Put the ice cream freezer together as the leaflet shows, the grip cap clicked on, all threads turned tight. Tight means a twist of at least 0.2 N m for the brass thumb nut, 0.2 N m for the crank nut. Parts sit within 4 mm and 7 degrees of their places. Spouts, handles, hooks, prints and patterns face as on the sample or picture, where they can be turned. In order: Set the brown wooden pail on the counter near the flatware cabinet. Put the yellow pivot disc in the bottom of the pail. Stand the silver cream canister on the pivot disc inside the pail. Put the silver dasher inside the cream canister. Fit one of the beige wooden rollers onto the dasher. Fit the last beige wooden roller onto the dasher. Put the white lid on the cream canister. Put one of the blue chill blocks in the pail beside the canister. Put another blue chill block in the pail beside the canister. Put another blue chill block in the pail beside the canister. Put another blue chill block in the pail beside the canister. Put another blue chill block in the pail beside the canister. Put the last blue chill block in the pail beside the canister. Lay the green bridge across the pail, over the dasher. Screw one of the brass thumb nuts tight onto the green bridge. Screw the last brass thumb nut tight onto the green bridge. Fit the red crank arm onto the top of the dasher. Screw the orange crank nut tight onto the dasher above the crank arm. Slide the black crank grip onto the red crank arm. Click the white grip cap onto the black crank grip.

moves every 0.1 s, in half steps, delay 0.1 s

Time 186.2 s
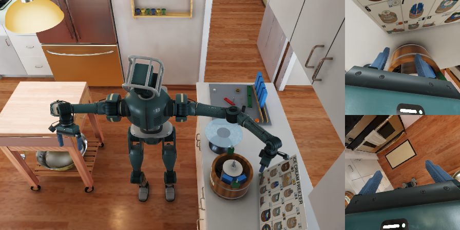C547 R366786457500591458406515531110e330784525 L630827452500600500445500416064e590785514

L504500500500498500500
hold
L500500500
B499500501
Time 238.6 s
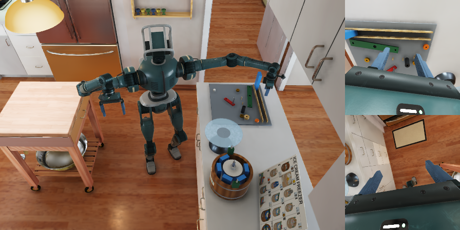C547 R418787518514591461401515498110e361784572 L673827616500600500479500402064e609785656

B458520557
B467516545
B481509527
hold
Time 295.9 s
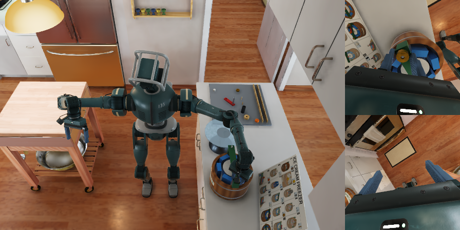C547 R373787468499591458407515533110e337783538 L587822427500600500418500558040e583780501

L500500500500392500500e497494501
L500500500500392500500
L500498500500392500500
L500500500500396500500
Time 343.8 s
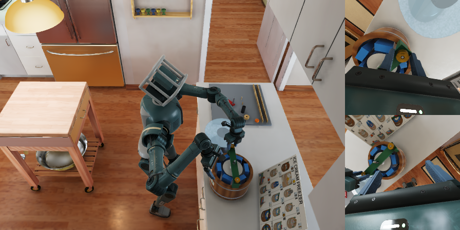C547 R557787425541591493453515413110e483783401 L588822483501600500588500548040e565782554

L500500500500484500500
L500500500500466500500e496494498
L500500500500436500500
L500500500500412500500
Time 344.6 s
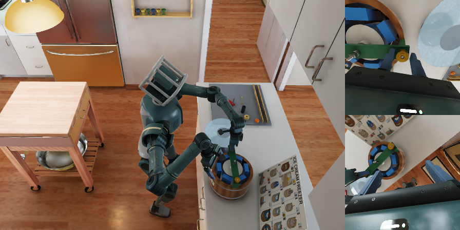C547 R557786425542591493453515413110e483783401 L588822483501600501513499599040e565780553

L502500501498394499500
L502498501500392500500
L500498500499394502500e497494501
L498500499497392501500
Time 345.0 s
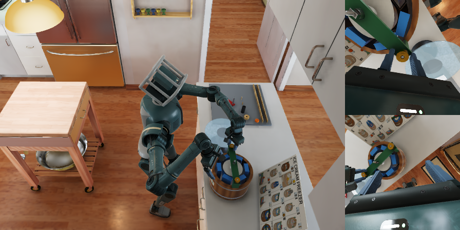C547 R557787425541591493453515413110e483783401 L588822483501600500439500579040e565779554

L500500500498396499500
L500500500500402500500
L500500500500424500500e496492498
L500502500500450500500
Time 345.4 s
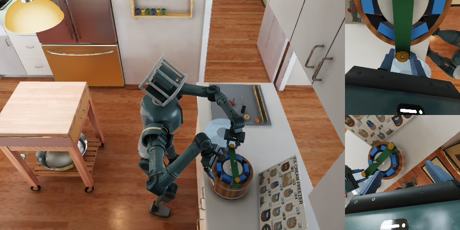C547 R557787425542591493453515413110e483783401 L588822483501600500402501518040e565779554

L500500500500476500500
hold
hold
L500500500500500500482
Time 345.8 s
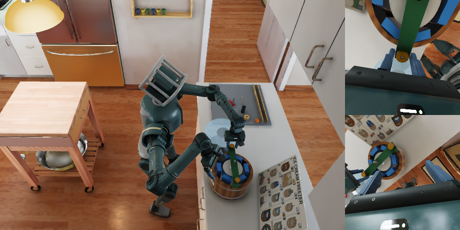C547 R557787425541591493453515413110e483783401 L588822483501600500400501502040e564778554

hold
hold
hold
L499500502500502500500
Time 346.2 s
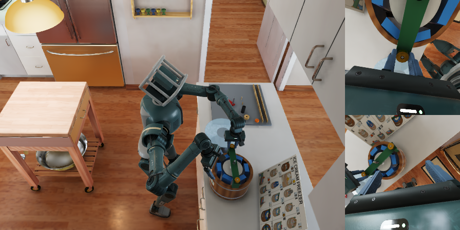C547 R557787425542591493453515413110e483783401 L588822483501600500400501501029e564778554

L499500502500514500500
L499500502500530500490
L500500500500554500500
L500500500502576501500
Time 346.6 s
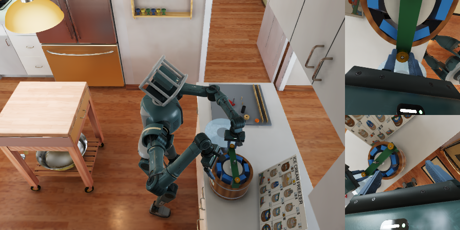C547 R557787425541591493453515413110e483783401 L588822483501600500401501517029e564778554

L500500500502590501500e498502499
L500500500502594501500
L499500502502596501500
L500500500502596501500
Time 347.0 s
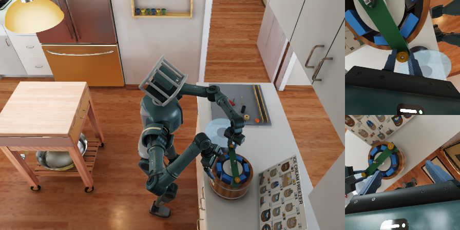C547 R557786425542591493453515413110e483783401 L588822483501600500432501574029e565779554

L500500500502596501500e498500499
L500500500502596501500
L500500500503594499500
L500500500503586499500
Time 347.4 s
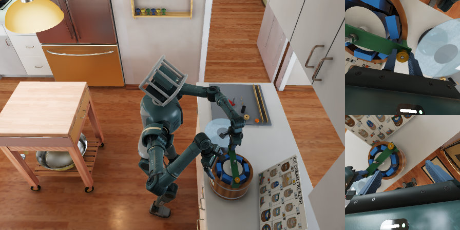C547 R557786425542591493453515413110e483783401 L588822483500600500497500600029e565780554

L500500500503566499500
L500500500502544501500
L500500500500524500500
hold
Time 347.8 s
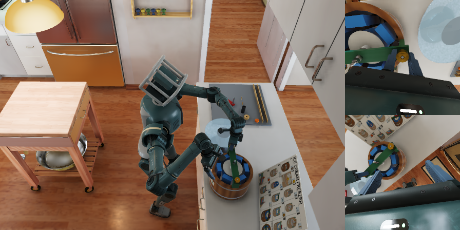C547 R557787425541591493453515413110e483783401 L588822483500600500537500593029e565781553

hold
L500500500500512500500
L500500500500518500500
L500500500500514500500
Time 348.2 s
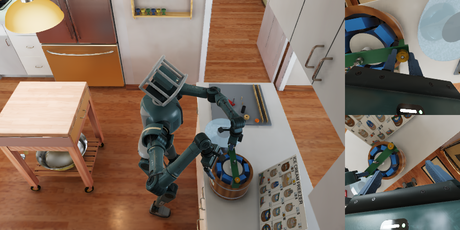C547 R557787425541591493453515413110e483783401 L589822483501600500542500591029e565781554

hold
hold
L499500502500508500500
L499500502500512500500
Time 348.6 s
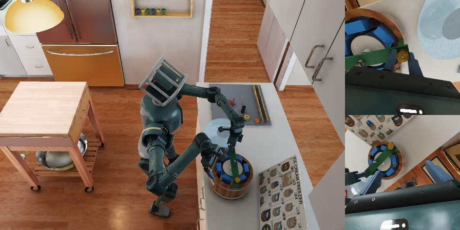C547 R557787425542591493453515413110e483783401 L588822483501600500546500589029e565781554

L500500500502514501500e496494498
L500500500502514501500
L500500500500510500500
hold
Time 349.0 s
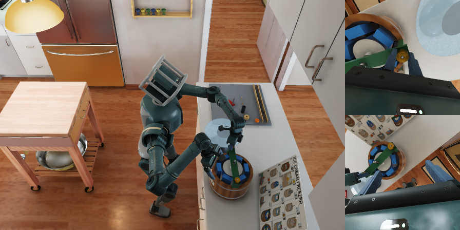C547 R557786425542591493453515413110e483783401 L588822483500600500554500584028e565780553

hold
L500500500500500500511
hold
hold
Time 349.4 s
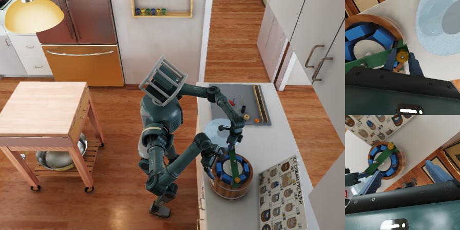C547 R557787425541591493453515413110e483783401 L588822483501600500555500584035e565780554

hold
L500500500500498500500
L500500500500488500500
L500500500500472500500
L500500500500450500500
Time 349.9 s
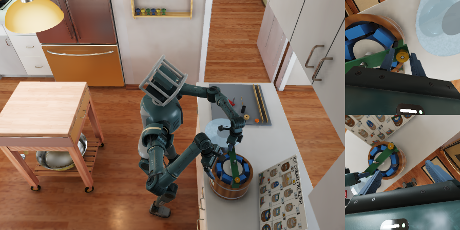C547 R557787425541591493453515413110e483783401 L588822483501600500552500586039e565780554

L500500500500436500500
L500500500500442500500
L500500500500460500500e497494501
L500500500500480500500
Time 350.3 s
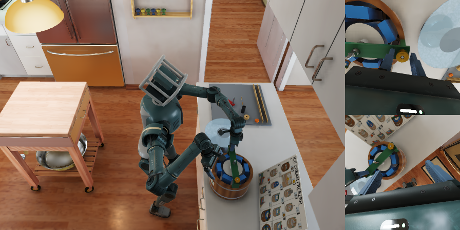C547 R557787425542591493453515413110e483783401 L588822483500600500515500599039e565781553

hold
hold
L500500500500500500482
hold
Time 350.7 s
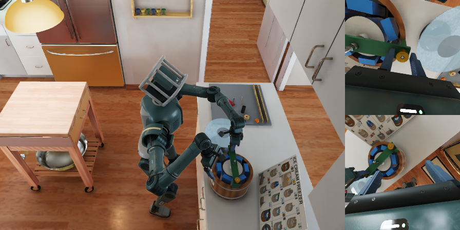C547 R557786425542591493453515413110e483784401 L588822483500600500506500600039e565780553

hold
hold
L500500500500502500500
L500500500500512500493
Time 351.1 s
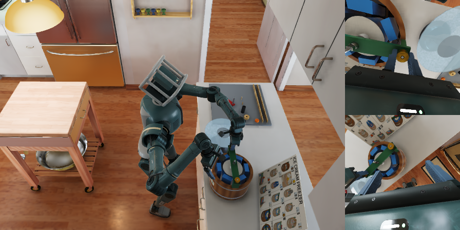C547 R557786425542591493453515413110e483784401 L588822483500600500505500600028e565780553

L500500500500524500500
L500500500500532500500
L500500500500532500500
L498500499500522500500
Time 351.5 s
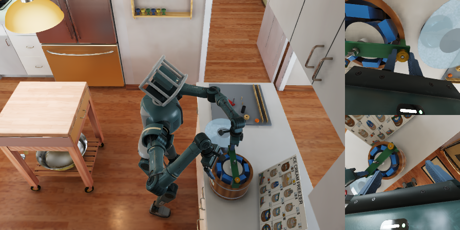C547 R557787425541591493453515413110e483784401 L589822483500600500520500598029e565780553

hold
hold
L500500500500502500511
hold
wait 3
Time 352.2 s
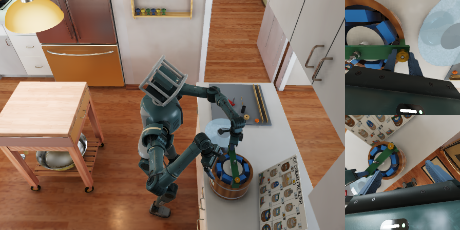C547 R557787425541591493453515413110e483784401 L588822483501600500526500597029e565780553

hold
hold
hold
L500486504500498500500
L501470514500494500500
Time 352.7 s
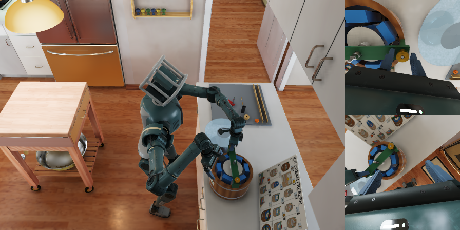C547 R557787425541591493453515413110e483784401 L588822483501600500526500596040e565780553

L505460541500482500500
L511462572500466500500e524474572
L515480597500456500500e532482600
L513504605500452500500e531498610
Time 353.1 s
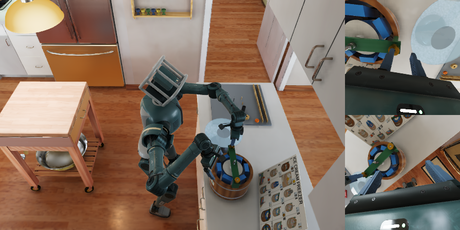C547 R557787425542591493453515413110e483784401 L590815491501600500513500599040e568776562

L512520607499448502500e525508614
L512526607499448502500
L510526608500450500500
L508526607500452500497
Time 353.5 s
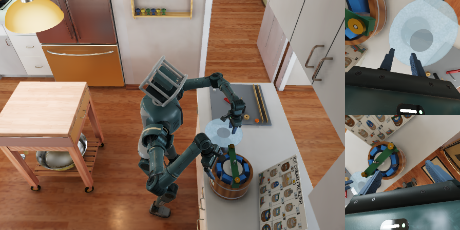C547 R557787425541591493453515413110e483784401 L593818514501600499476501597040e573777586

L507528609501450503497e492512603
L508528607501450503500e485510599
L506526606502450501500e478514595
L505528608500450500500e472518594
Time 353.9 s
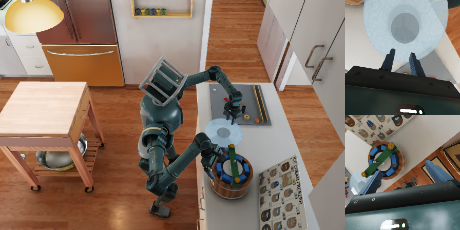C547 R557786425542591493453515413110e483783401 L594823537501600499443501582037e572780609

L505528608500450500500e465518590
L506526606500450500500e459516584
L504526605501452503500e455518578
L505526603501452503500e453520574
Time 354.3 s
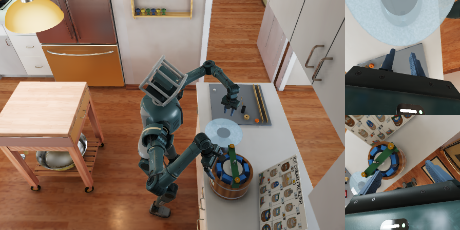C547 R557787425541591493453515413110e483784401 L596830560501600499416501554037e564784629

L508528607500450500500e448520570
L509530605500452500500e447520564
L511532606500452500500e446520557
L513532605502452501500
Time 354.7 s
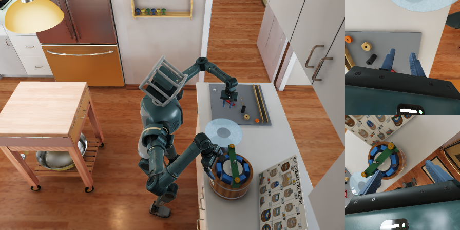C547 R557787425541591493453515413110e483784401 L597836583500600499402501521037e553789644

L517536603502452501500
L521536600500452500500
L523540599500452500500
L527542597500454500500
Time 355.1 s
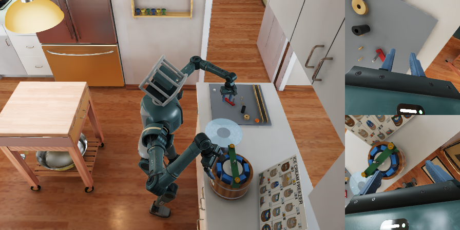C547 R557787425541591493453515413110e483783401 L601843605500600499401500484037e543793653

L531548594502454501500
L535554587502458501500
L536562576500462500500
L532566563501470498500
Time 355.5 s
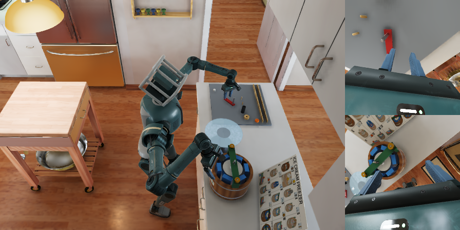C547 R557787425542591493453515413110e483783401 L608854625500600499412499452037e539796656

L522556539501480498500
L511540517e510502494
Re502502501 L504520505501498498500
Le503498499
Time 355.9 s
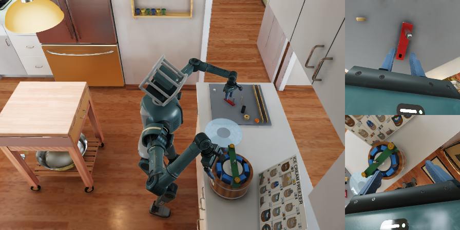C547 R557786425542591493453515413110e482783401 L613865635500600499421499439037e541799655

hold
L501498498500500500500
L498506499
L500516500
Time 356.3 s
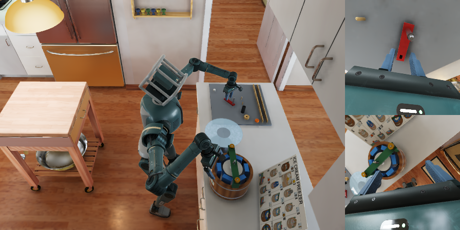C547 R557787425542591493453515413110e482783401 L613866635501600499421500439037e541799655

L500528500
L500534500
L500530500
L500518500
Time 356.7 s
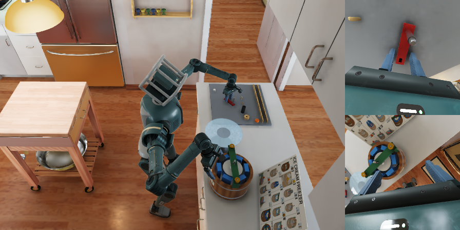C547 R557787425541591493453515413110e482783401 L613871635500600499421500439037e542800654

hold
hold
L500502500500500500481
hold
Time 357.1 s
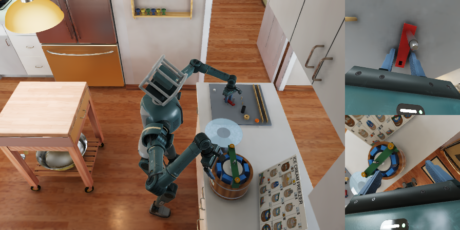C547 R557787425542591493453515413110e482783401 L613873635500600499421500439037e542801654

hold
hold
hold
hold
L501488494
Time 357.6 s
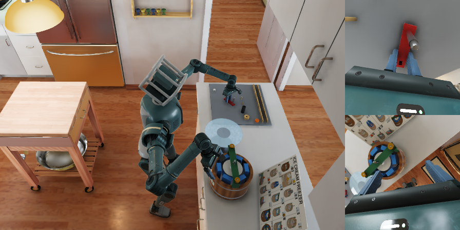C547 R557787425542591493453515413110e482783401 L613873634500600499421500439023e542801654

L501472482
L502450458
L503436436500502500500
L505430421500504500500
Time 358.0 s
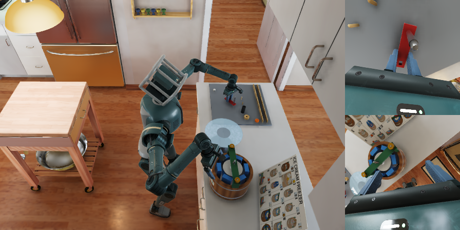C547 R557786425541591493453515413110e482783401 L613866628501600499421500439023e542799654

L504434413500504500500
L503438411499504502500e532476474
L504438409497504501500e537474470
Re502504501 L505438407498504499500e538476464
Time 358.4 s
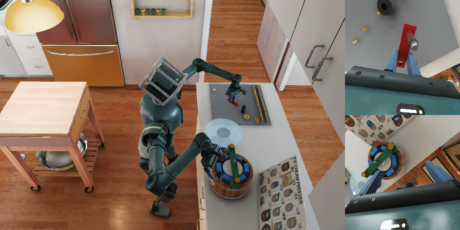C547 R557786425542591493453515413110e482783400 L614852610500600499419500441023e548796650

L505442407500504500500e541478458
L505440407
L505440407500504500500
L503444406
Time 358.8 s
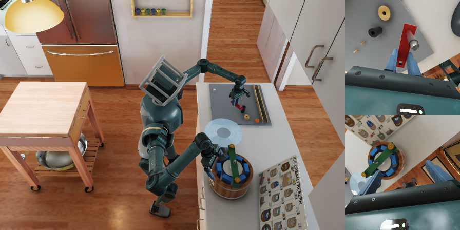C547 R557786425541591493453515413110e482783401 L614839590500600500418500443023e556790641

L502446408500504500500
L503444406
L506444405500504500500e534466430
L504444404500504500500e529464425
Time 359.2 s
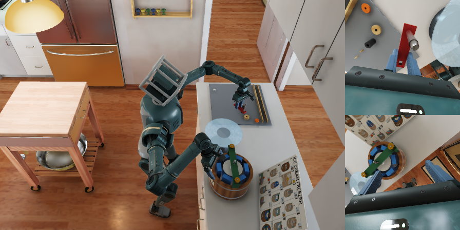C547 R557786425541591493453515413110e482783401 L615827570500600500416500446023e565785628

L503446406500504500500e524466422
L504446404498504499500
L506448405498504499500
L504452404500504500500
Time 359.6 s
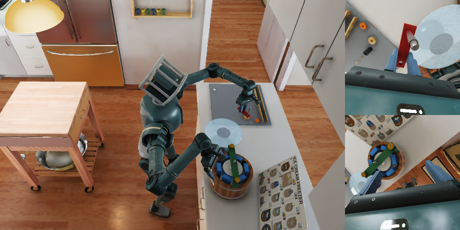C547 R557787425541591493453515413110e482783401 L616815549500600500414500448023e571778611

L502460412500504500500
L502476433
L502490455
L503498479
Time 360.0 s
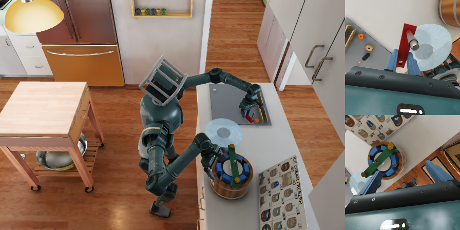C547 R557787425541591493453515413110e482783401 L616808533499600500413500450023e573774592

L501500494501502498500
hold
L500500500500500500500
hold
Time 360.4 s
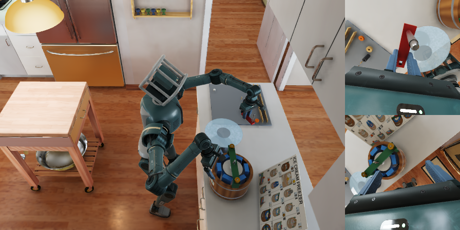C547 R557787425542591493453515413110e482783401 L616808531500600501413500451023e573774589

hold
B500500499
B500499492
B499497479
B499494465
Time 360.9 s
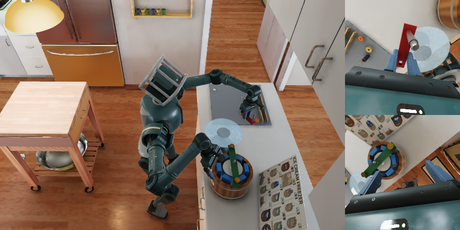C547 R556786424541591493453515413110e481783400 L616808530500600500413500451023e573774588

B498492452
B498490440
B498489433
B498488429
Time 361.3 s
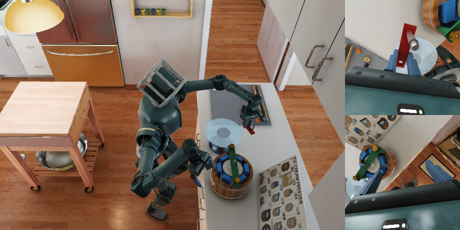C547 R539787411540591487441515420110e461783398 L613808508500600500407500464023e578774571

B497488427
B497488428
B498489434
B498490442
